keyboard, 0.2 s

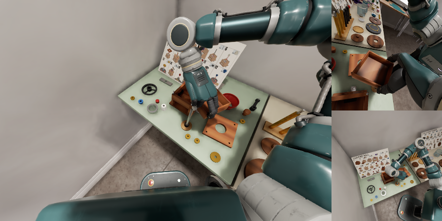R 133 323 242, 17 98 7, 41 0 -91, 88, tips 15 -3 124, 24 100 125, 6 100 125, -10 42 56, -22 42 51. Base. Camera 517, 0 84 54, 100 0 0

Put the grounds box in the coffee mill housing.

> a46 r8 w5 q7 x15
